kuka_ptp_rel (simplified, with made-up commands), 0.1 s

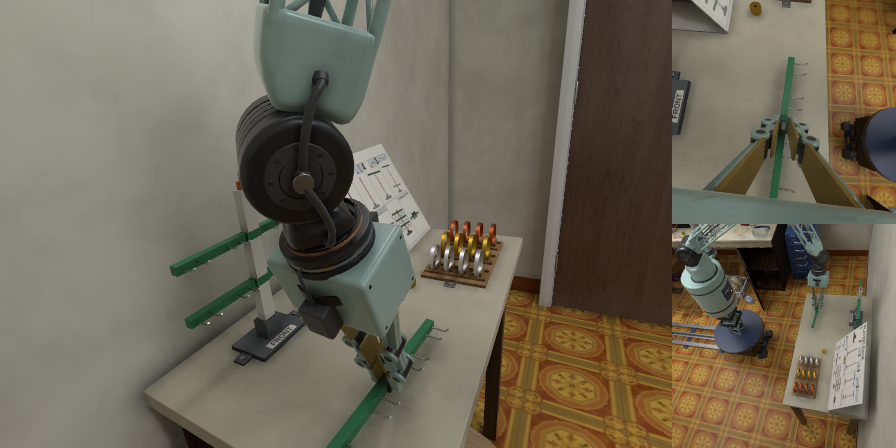R joints -6 56 102 137 -33 -41, 799 -46 53, -3 -38 -93, -100 8 0, 17. Torso joints 157. Camera 622 302 404, 53 -78 -33, -84 -53 -10

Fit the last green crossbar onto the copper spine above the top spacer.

PTP_REL {A1 0.28, A2 -1.38, A3 -0.93, A4 1.88, A5 -1.53, A6 -2.98}
GRIP(1.3)
